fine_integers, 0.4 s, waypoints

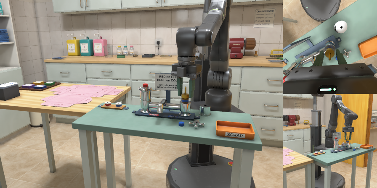R 375 -292 922, 0 0 -100, 74 67 0, 41. Camera 1239 -562 1175, -96 10 -27, 11 99 -3
37517,-29163,92189,-12757,-28691,-42,4056

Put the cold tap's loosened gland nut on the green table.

37501,-29226,92105,-20909,-23417,-58,4056
